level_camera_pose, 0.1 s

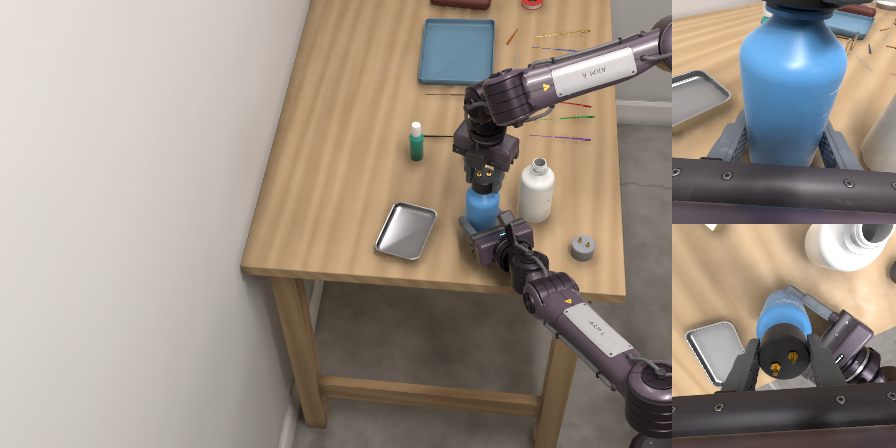R 170 1299 1128, 0 100 -1, 84 -1 -54, 44. L 168 1414 1132, -33 31 89, 94 0 34, 62. Camera 1450, -7 78 62, 100 8 0
R542825532500600499584499446044 L542854533467531589594500534062

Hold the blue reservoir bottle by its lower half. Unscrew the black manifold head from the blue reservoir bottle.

R542825532500600500600500490055 L542854533467531589594500535052
